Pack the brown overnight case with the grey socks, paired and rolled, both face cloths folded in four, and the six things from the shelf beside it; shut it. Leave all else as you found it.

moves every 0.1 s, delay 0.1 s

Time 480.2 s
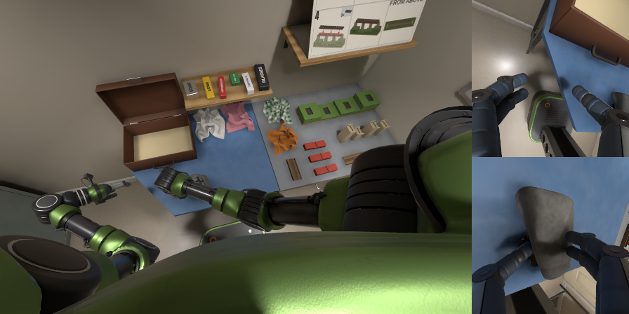C566 R456728313549583528572444541044t500469646i512530647m488530647e519652274 L377709305515591539587469539060t500539645i512462647m488462646e432658241

R498498497491500516500t500497500
R498497497491500516500t500494500i500506500m500506500
R498496498491500516500t500497500i500503500m500503500
R499496498491501516500t500494500i500506500m500506500
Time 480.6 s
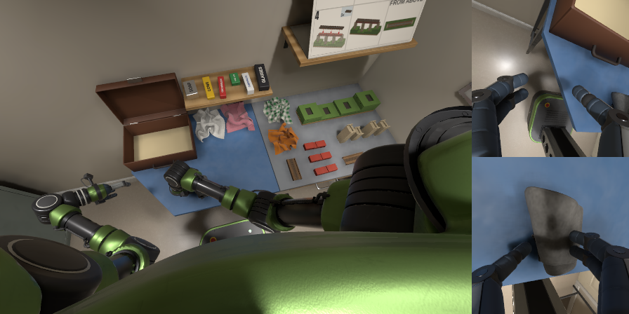C566 R454728312532593519580463546053t500464646i512534647m488535647e527654273 L377709305515591539587469539060t500539645i512462647m488462646e432658241

R500493499491501517500t500497500i500504500m500503500
R501485501491503517500t500496500i500505500m500504500
R502477501491505517500t500497500m500503500
R502474502492505515500
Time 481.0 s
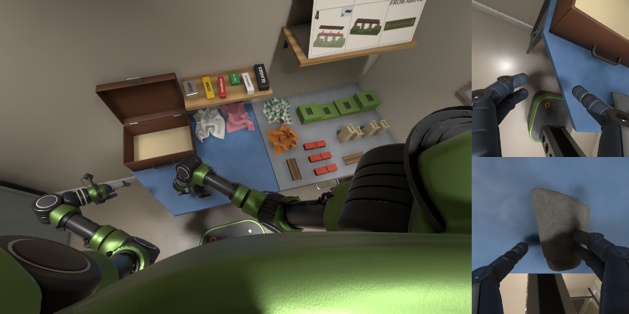C566 R453725312513599508587484548062t500460646i512539647m488539647e534656272 L377709305515591539587469539060t500539645i512462647m488462646e432658241

R503476502495504512500
R504481503498503508500
R505484504501502504500
R507487504502501502500
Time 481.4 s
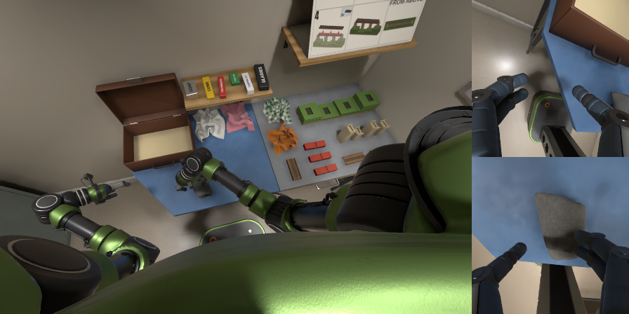C566 R453717312500600502590499544065t500458646i512540647m488540647e540658270 L377709305515591539587469539060t500539645i512462647m488462646e431658241

R509488505503500501500
R512488506503500501500
R515489508503501501500t500501500i500499500m500499500
R519490509503501500500
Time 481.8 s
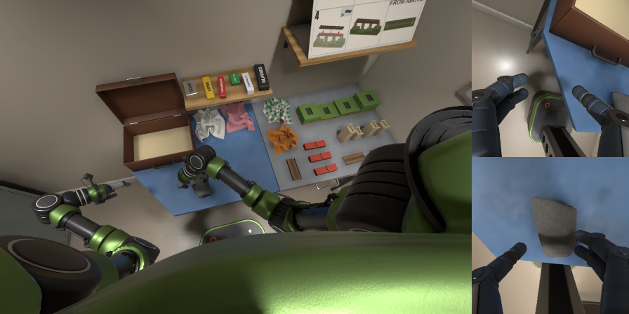C566 R456713315498600505590499543065t500458646i512540647m488540647e543658268 L377709305515591539587469539060t500539645i512462647m488462646e432658241

R521490510503501500500
R523490511503500500500
R525492512503500501500
R527493513503501501500t500501500
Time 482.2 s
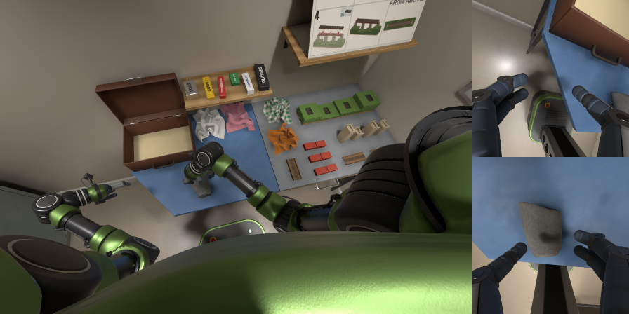C566 R463710318498600508590498543064t500459646i512540647m488540647e546659266 L377709305515591539587469539060t500539645i512462647m488462646e431658241

R529493514503501501500
R532494515503501500500
R534494516503500500500
R536495517503501501500t500504499i500497499m500497499
